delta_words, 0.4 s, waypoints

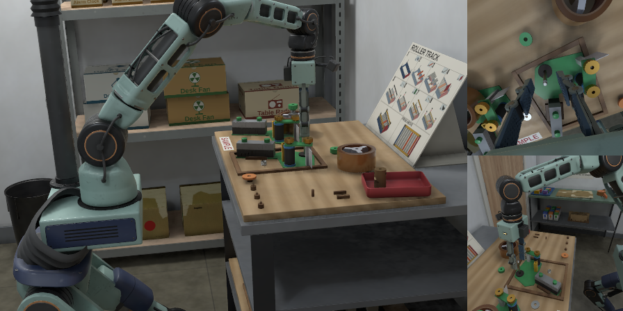R 166 510 1810, 0 100 0, -8 0 -100, 47. Base. Camera 614, -2 31 95, 100 5 0

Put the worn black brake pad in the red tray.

R down 62 tipaway 0 B500500500
